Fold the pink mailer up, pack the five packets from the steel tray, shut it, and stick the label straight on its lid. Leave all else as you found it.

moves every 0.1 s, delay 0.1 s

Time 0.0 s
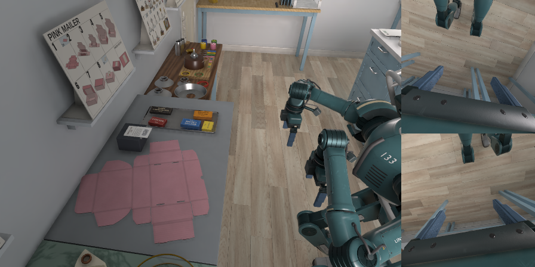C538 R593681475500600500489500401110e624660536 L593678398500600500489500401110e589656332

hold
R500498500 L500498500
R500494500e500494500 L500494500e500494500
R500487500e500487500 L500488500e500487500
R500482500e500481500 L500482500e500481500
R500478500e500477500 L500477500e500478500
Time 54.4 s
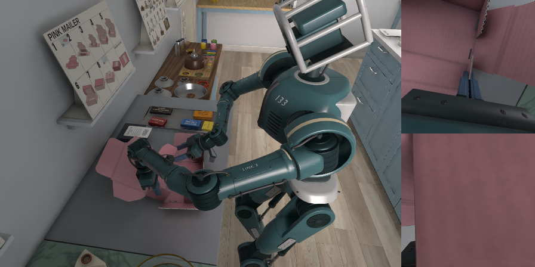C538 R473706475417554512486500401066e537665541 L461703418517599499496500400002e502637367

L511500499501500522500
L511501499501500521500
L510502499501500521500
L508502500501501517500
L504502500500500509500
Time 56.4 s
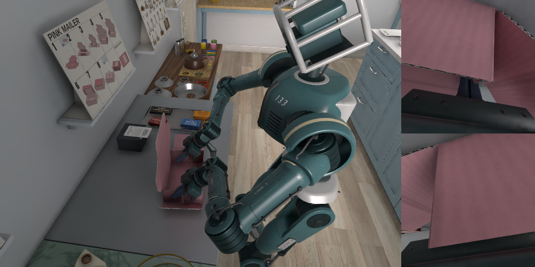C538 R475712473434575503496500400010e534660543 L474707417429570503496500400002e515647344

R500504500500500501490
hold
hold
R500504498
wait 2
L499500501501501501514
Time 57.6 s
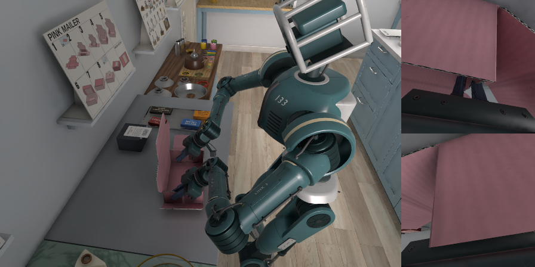C538 R475712474434575503496500400002e534660543 L474706417428570503496500400015e515647344

L506471496499500478500e493470494
L507470493499500477500e494468493
L508471485500500478500
L509472473502500480500
L508475464503500482500
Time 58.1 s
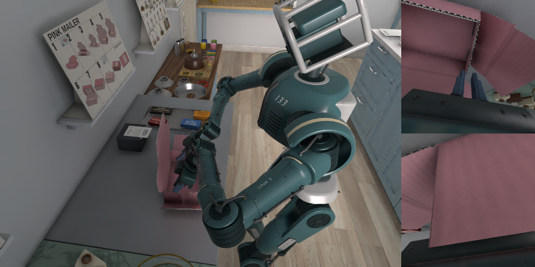C538 R475712474434575503496500400002e534660543 L477692414458591503496501400015e513633339

L508478460503501482500
L507486458504501483500
L505496456507501486500
L504504455508501487500
L504507456508501487500
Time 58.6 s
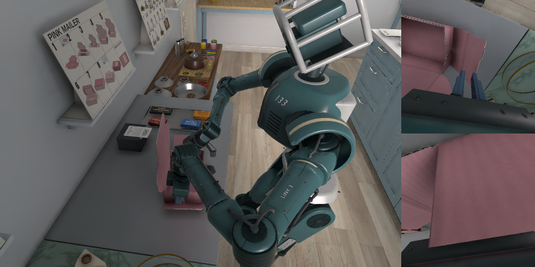C538 R475712474434575503496500400002e534660543 L481683392488599512496511401015e527626322

L503506467507501491500
L501503484
Le501495499
hold
hold
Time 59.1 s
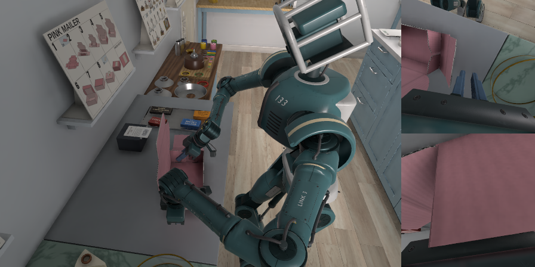C538 R475712474434575503496500400002e534660543 L483685378500598521496521402015e537625316

hold
L502518494504500499540
L503535491509499499540
L502541500509498499540
L501537515508499500540
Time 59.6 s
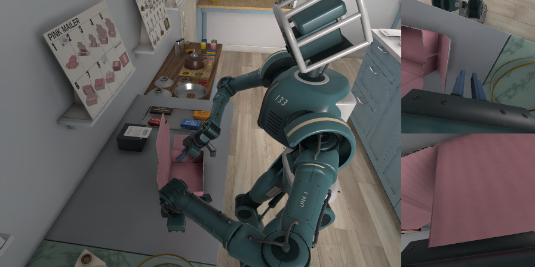C538 R475712473434575503496500400002e534660543 L483692376501596527497527404015e540627315

L501527529510500500540
L501516536512500500540
L500504531508500500536
L500495520503500500500
L500490514
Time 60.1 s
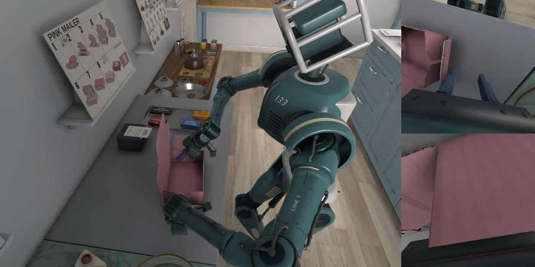C538 R475712473434575503496500400002e534660543 L484705390502590543498543410052e536635318

L500487512
L500481515
L500477519
L499479525501499501500e489494506
L498485529503498503500e488497508
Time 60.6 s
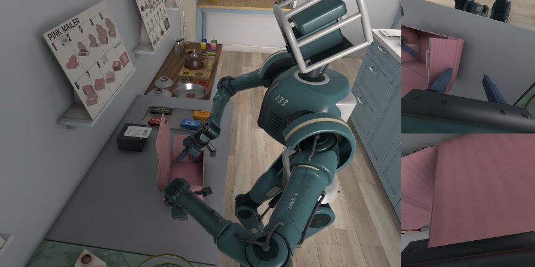C538 R475712473434575503496500400002e534660543 L484696399501590544498544410070e532633320

L494494531503497507500e488501509
L491502532502495510500
L489510529497493514500
L490516525493492518500
L491518519490492519500
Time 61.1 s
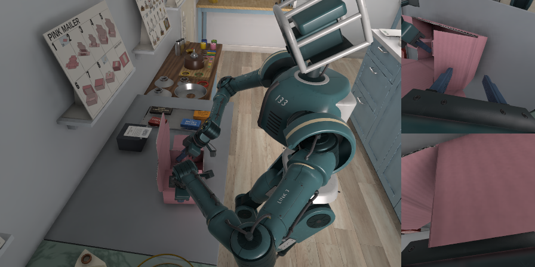C538 R475712474434575503495500400002e535660543 L481694415484588544498544410070e525634326

L493518511487493518500
L493517503485494517500
L493517497483496516500
L495518489481498513500
L496519485480499508500
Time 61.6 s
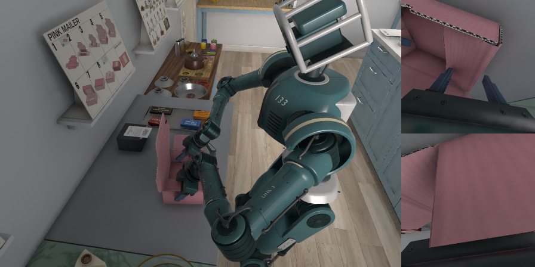C538 R475712474434575503495500400002e534660543 L477703420451585518497519402070e517643338

L498518491487499504500
L500515499
L501509501
hold
L500501500
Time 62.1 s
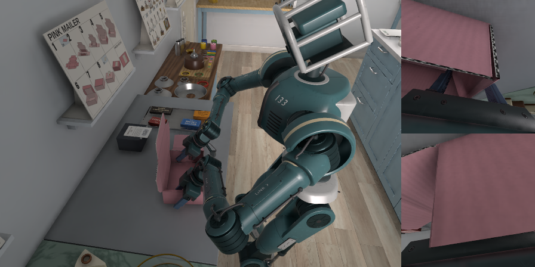C538 R475712474434575503495500400002e534660543 L477711417444583502497501400070e515647344

hold
L500501500499500499460
L500501500499500499460
L499500500500500500460
L499500499500500500460
L499500499500500500460
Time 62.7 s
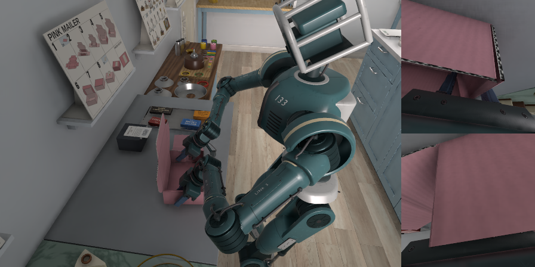C538 R475712473434575503496500400002e534660543 L477711417444583502497501400043e515648344

Le498496500
hold
hold
hold
L500506503
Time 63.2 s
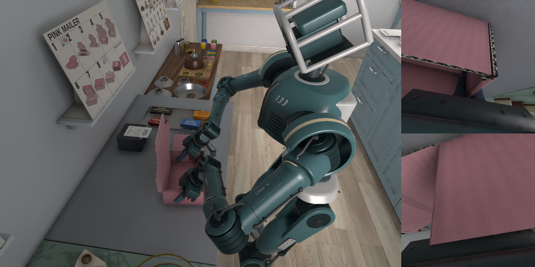C538 R475711473434575503496500400002e534660543 L477711416444583502497501400009e515646343

L500510503
L500514503500500500497
L501516503501500499505
hold
hold
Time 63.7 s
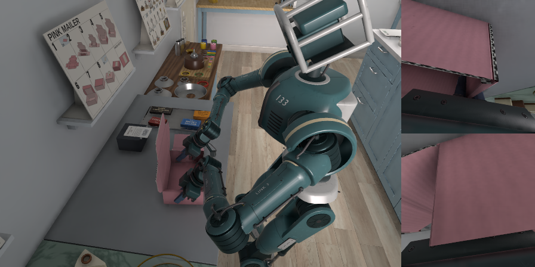C538 R475711473434575503496500400002e534660543 L477712416443582501497500400010e515647344

hold
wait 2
L501512503501500499515
hold
hold
L500509502500500501490
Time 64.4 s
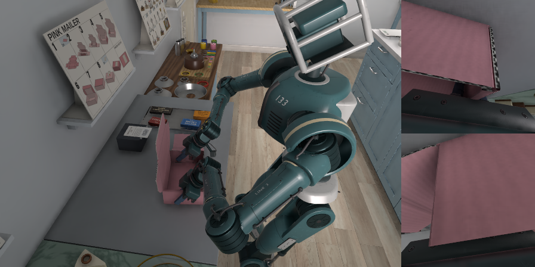C538 R475711473434575503496500400002e534660543 L477713416445583502497500400020e515647344

hold
hold
L500507502
L500504502
L500503502
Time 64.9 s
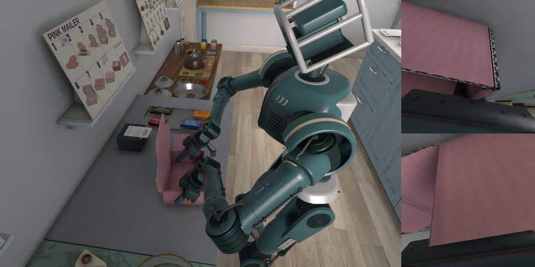C538 R475711473434575503496500400002e534660543 L477713416445584502497500400011e515647344

hold
hold
R500504500500500501514
R500504500500500501513
hold
hold
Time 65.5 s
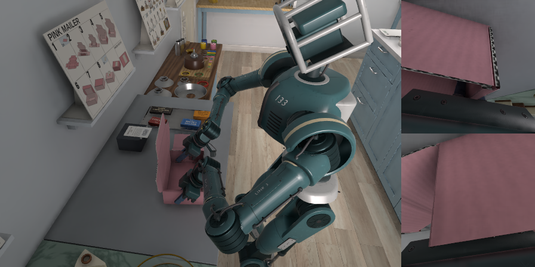C538 R475711473434575503496500400015e534660543 L477713416445584502497500400011e515647344

R499505500
R498505501
R497505501 L500504502500500501500
R495505501
R495503501
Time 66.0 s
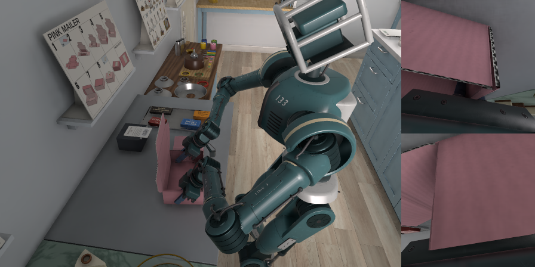C538 R475712473434575503496500400015e534660543 L477713416445584501498500400010e515647344

R496499501 L500504502500500501497
R501486500500500497500e494490502 L500504502500500501509
R506469500500500489500
R510460502499500482500 L500504501501500502490
R512458506499500480500
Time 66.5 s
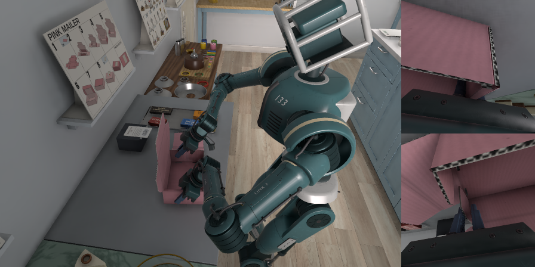C538 R475703474443582503495500400015e531655543 L477713417445584501497500400010e515647344

R512462515498499481500 L500504501500500501500
R511469527497499482500 L500504501500500501515
R510475536496499482500
R510479540496500483500 L500504500500500501496
R509486542495499484500e523481526
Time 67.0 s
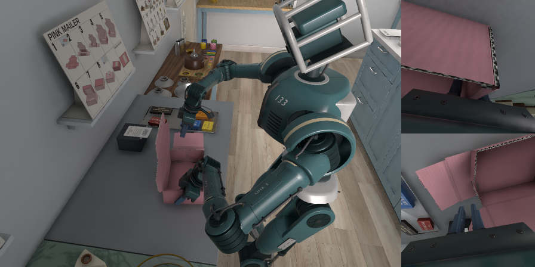C538 R482685487473596496496495400015e532643552 L477713417445583502497500400023e515647344

R508496543492499486500
R507503544491499488500
R507508544491498489500 L500504501500500501497
R505507533493499491500
R502503515
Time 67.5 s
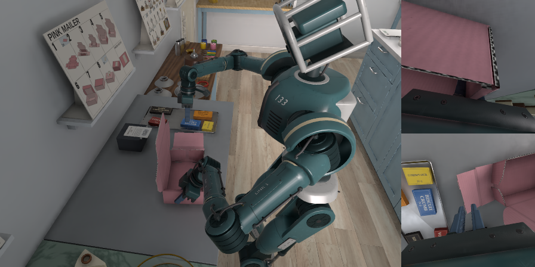C538 R486684510497598481496481402015e548636565 L477713417445583502497500400009e515647344

L500504501500500501503
hold
R499501500500500500500
hold
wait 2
R500500500500500500540 L500504500500499501503
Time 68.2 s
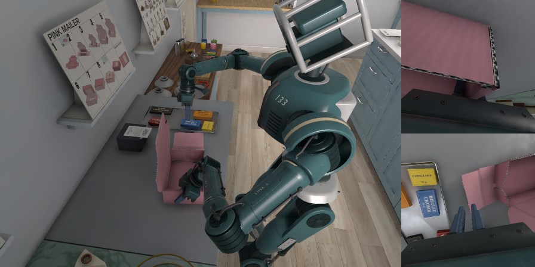C538 R487684512499598479496479402015e550635566 L477713417445583502497500400012e515647344

R500500500500500500540
R500500500500500500540 L500504500500500501494
R499501500500500500540
R499501500500500500540
R500500500500500500538
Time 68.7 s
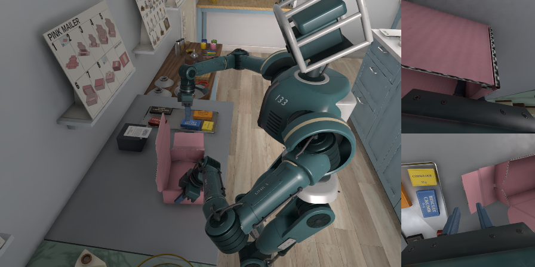C538 R487684512499598479496479402042e550635566 L477713417445583502497501400010e515647344

R500500500
hold
hold
hold
R500503499497500500500
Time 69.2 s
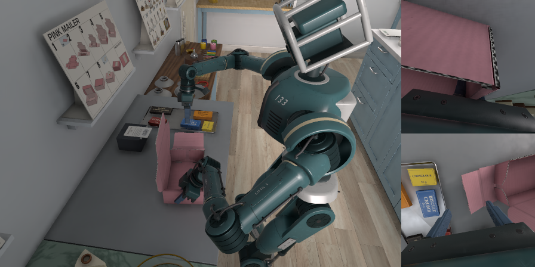C538 R487684512499598479496479402080e550635566 L477713417445583502497501400010e515647344

R500508496490500500500
R501511495485500500500
R501512495484500500500
R501512495484500500500
R500511495484500501500
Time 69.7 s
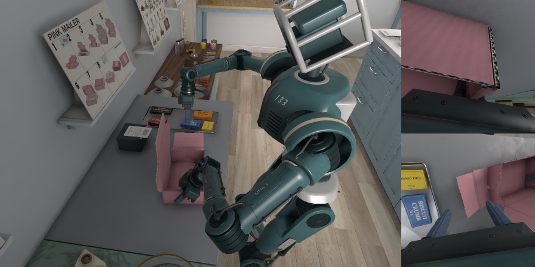C538 R487689510499592461496461408080e554637567 L477713417445583502497501400010e515647344

R500515492487501501500
R500524485492501500500
R499525480496500500500
R499520479
R500512484
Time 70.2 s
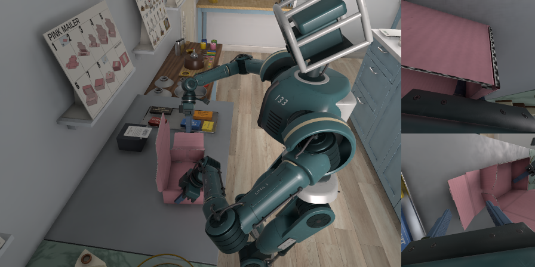C538 R487699504498582443496443418080e556643566 L477713417445583502497501400010e515647344

R500505492
hold
hold
hold
R500500500499500500460
R500500500499500500460
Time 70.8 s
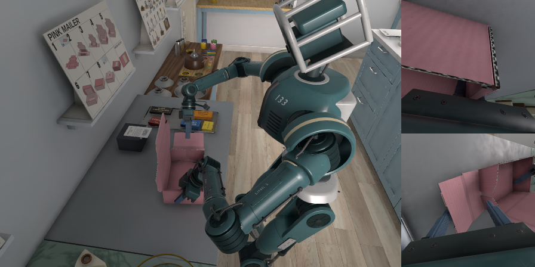C538 R487702499497582443496443418080e554645565 L477713417445583502497501400010e515647344

R499500501500500500460
R499500500500500500460
R500500499500500500460
R500501499500500500460
R500501500500500500460
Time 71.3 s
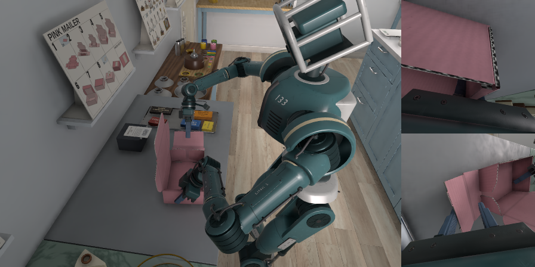C538 R487702499497582443496443418042e555645565 L477713417445583502497501400010e515647344

R500500500500500500467
hold
hold
hold
R499501502
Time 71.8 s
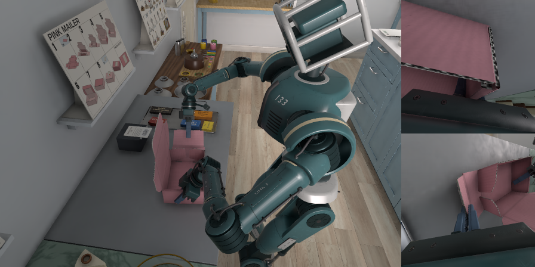C538 R487702499497582442497442418003e555645565 L477713417445583502497501400010e515647344

R499495500504500500500e496494501
R499484497509500499500
R499477491515500499500
R500478484519500499500
R499479478520500499500
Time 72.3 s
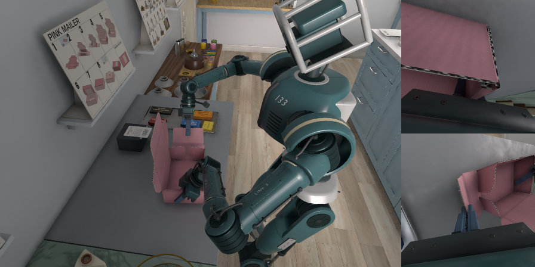C538 R487696497498589454496454411002e551642564 L477713417445583503497501400011e515647344

R499480471518500499500
R499482464516500499500
R499485459513500499500
R500489454510499499500
R500493452509499500500
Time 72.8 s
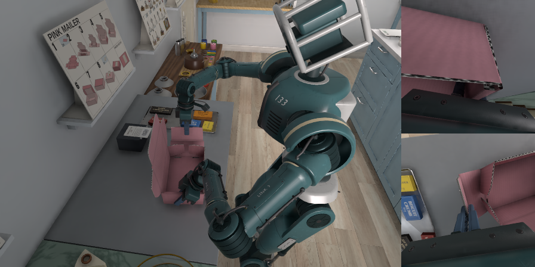C538 R486687487500600498495498400006e529639550 L477713415444583506496504400014e517647341

R500496458504500500500
R501498471496500500500
hold
hold
hold
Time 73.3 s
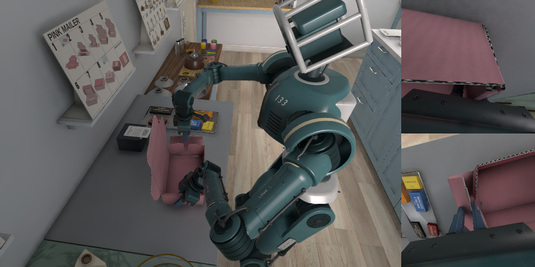C538 R486685477501599517495517402018e517638535 L477713414444583507496506400017e518647340

hold
hold
hold
hold
hold
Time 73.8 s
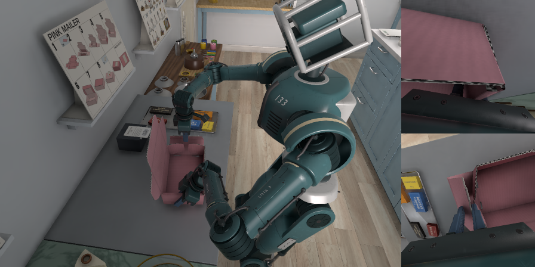C538 R486685477501599517495517402018e517638535 L477713415444583507496506400016e518647340

hold
R501500483491499500527
hold
R500501493
hold
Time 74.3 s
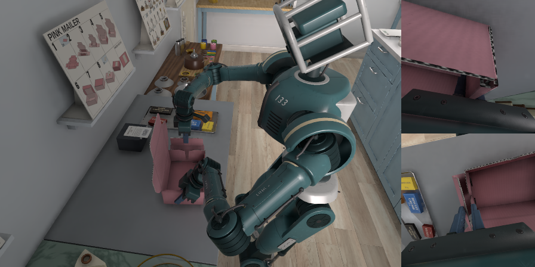C538 R486684473500599512496512401020e517639534 L477713416445583503497502400010e516647343

hold
hold
R500499506496500500500
R500497523488500500500e523498535
R500497538482500500500e539497551
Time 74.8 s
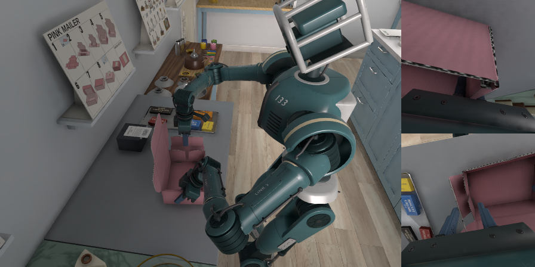C538 R486684474500600507496507400044e518639537 L477713416445583502497501400010e515647344

R501501543482500501500
R502502542486500501500
R503498542491500500500
R504496544
R504498545
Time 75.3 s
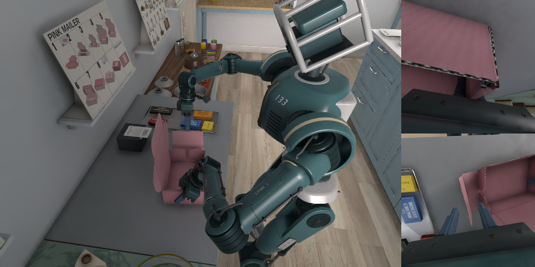C538 R487683496499598479496479402044e541637560 L477713417445583502497500400010e515647344

R502500538
R501501520
R500501506
hold
hold
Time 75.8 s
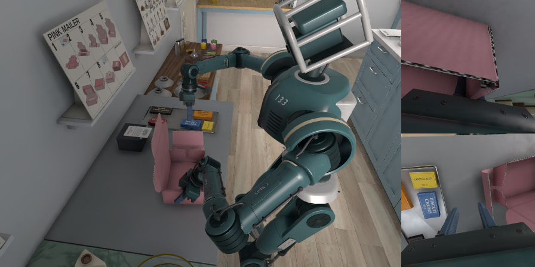C538 R489683511499598479496479402044e551634566 L477713417445583502497500400010e515647344

R499517495496500500525
R499533491492499500500
R500539488492499500500
R500536486493500500500
R500533486490501500500
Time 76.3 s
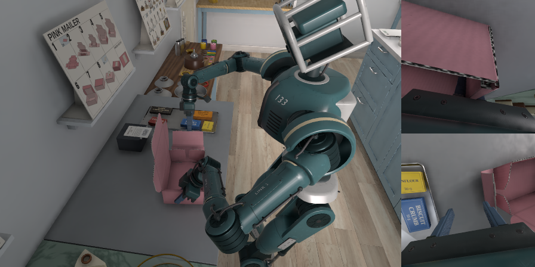C538 R489696507499595469497469405069e552638566 L477713417445583502497500400010e515647344

R499528486487500501500
R499513486491500501500e501505499
R499499487
R499492487
R499491487
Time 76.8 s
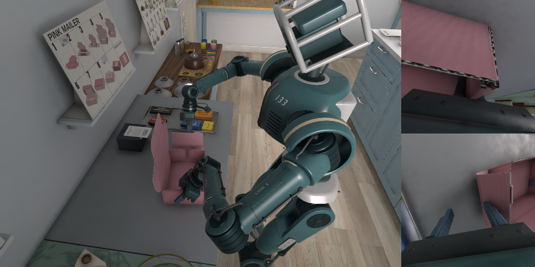C538 R488704500498590457497456410069e552643564 L477713417445583502497500400010e515647344

R499490489
R499489489
R499482486
R499477482499500500500
R498479476498501501500
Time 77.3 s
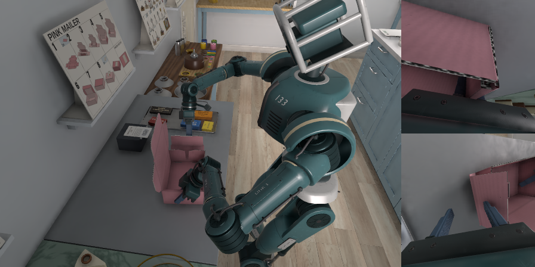C538 R488696492498590456497456410069e549643563 L477713417445583502497500400010e515647344

R495487472497502503500
R492495469498503507500
R489503469499505511500
R489511472504507515500
R489516477509508517500
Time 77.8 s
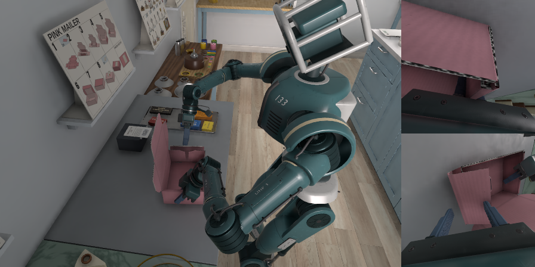C538 R484693477483588456497455411069e543645559 L477713417445583502497500400010e515647344

R492518483512508517500
R493518491514507517500
R493517498515505517500
R494517504517504515500e492512486
R495520512520503510500
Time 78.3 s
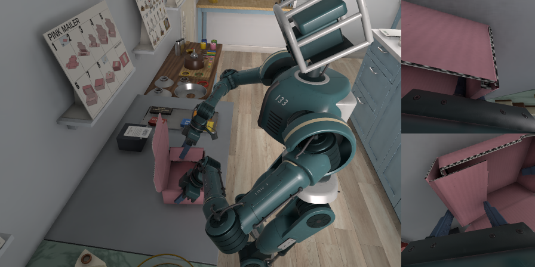C538 R480701470451585481497477403070e538654550 L477713417445583502497500400010e515647344

R495523517521501506500
R497523513515501502500
R499521508
R500509500
hold
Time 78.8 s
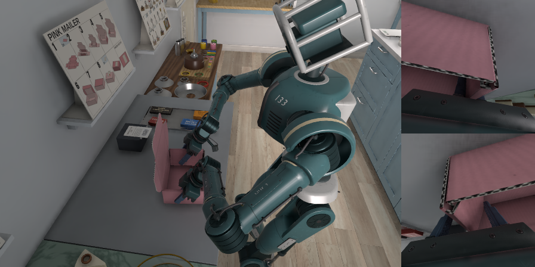C538 R479710474444583502496499400069e535658544 L477713417445583502497500400010e515648344

hold
hold
R500500501501500500460
R500500500500500500460
R499500500500500500460
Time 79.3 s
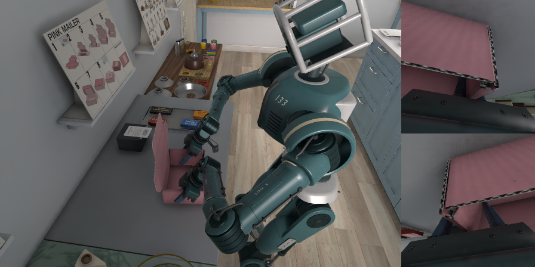C538 R480711474444583502496500400060e535659544 L477713417445583502497501400010e515647344

R499500501500500500460
R499500501500500500461
hold
hold
hold
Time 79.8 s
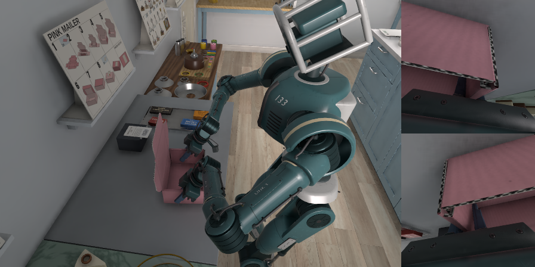C538 R480710474444583501496499400017e535659544 L477713417445583502497501400010e515648344

hold
L500504499
R500503500
R500507500
R500511500
R500515500
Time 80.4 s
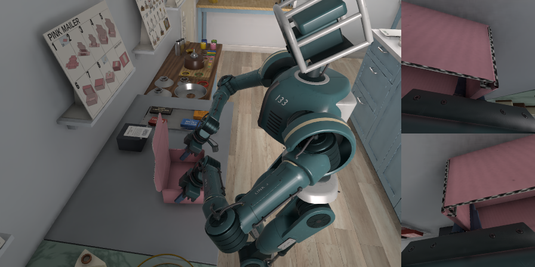C538 R480711474444583502496500400009e535659544 L477713417445583502497500400010e515648344

R500516500
hold
hold
hold
hold
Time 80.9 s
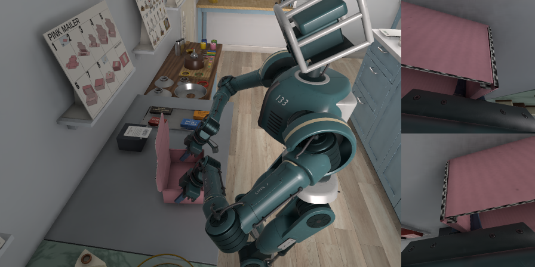C538 R479712474443582502496500400009e535659544 L477713417445583502497500400010e515648345

R501512500500500499503
hold
hold
hold
hold
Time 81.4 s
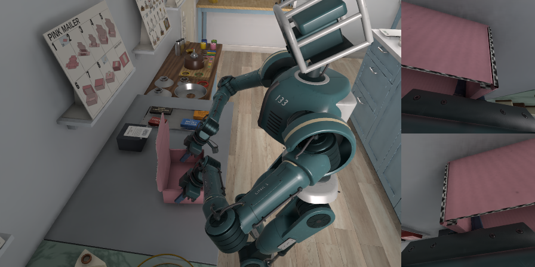C538 R480713474445583501497499400012e535659544 L477713417445583502497500400010e515648344

hold
R499507501501501501503
R499504501
R499503500500500502497
R499503500
hold
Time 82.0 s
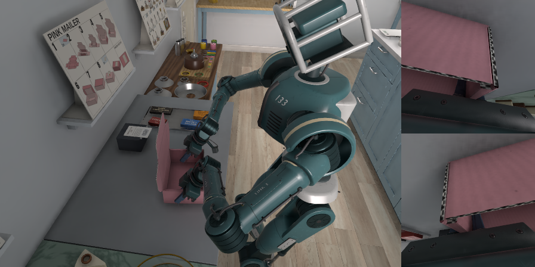C538 R480712474445584502496500400014e535659544 L477713417445583502497500400010e515648344

R499503500501500501497
hold
hold
hold
R499500500500500501540 L500501499500500501540
R500494500500500501540 L500495499500500500540
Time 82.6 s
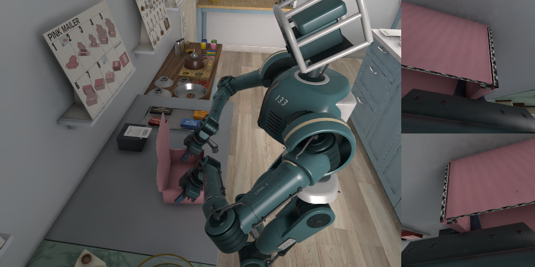C538 R480712474445584502496500400009e535659544 L477713417445583502497500400010e515648344

R504478500500500496540e493488502 L504480499500500496540
R508463500500500491540e488480503 L508464499500500492540
R509456503500500489540e488478504 L508456497499500489540
R509457508501498489540e491477507 L506456493499502489540
R506465514503492491540 L502466490498508491540
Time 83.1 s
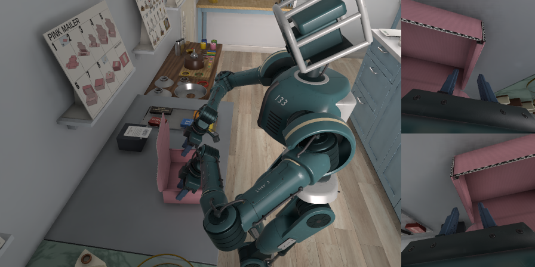C538 R483698475454589502496500400049e531652545 L480699416454589501497500400049e513640342

R503476519504486493540 L499477487496514493540
R501482523504483494540 L495483484496516494540
R501484525505483494534 L493485482497517495534
R501484526505484494500 L493486481496517495500e510482484
R500484526505484495500 L493486481496517494500
